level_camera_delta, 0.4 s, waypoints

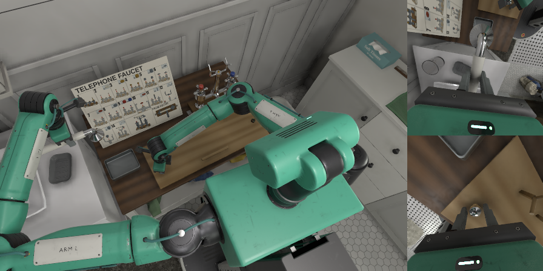R -117 1109 410, 0 100 -1, 7 1 100, 39. L -405 799 387, 0 100 0, 49 0 -87, 23. Base. Camera 1141, 6 88 46, 100 -7 0

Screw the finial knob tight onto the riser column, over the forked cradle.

R500498501500500500461 L500499500500500500477 B500500500
